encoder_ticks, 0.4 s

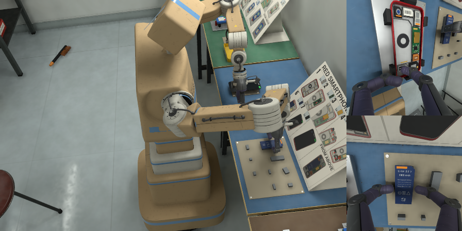R joints 119 25 -127 103 -60 16 -104, 408 -235 17, 0 0 -100, -1 -100 0, 40, tips 0 -29 130, 0 28 131. L joints 106 9 -105 111 -45 0 -77, 322 -44 41, 0 -48 -88, 0 -88 48, 0, tips 0 0 145, 0 -11 109. Torso joints 375. Base. Camera 24 -1007 1201, -1 64 -77, 99 -9 -9
3399,2330,606,3220,1363,2235,862,40,0,-29,130,0,28,131,3255,2147,855,3307,1531,2051,1174,0,0,0,145,0,-11,109,375,0,0,2048

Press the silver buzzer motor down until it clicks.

3395,2331,606,3222,1364,2229,863,40,0,-29,130,0,28,131,3274,2145,868,3311,1515,2068,1191,0,0,0,147,0,-12,109,375,0,0,2048
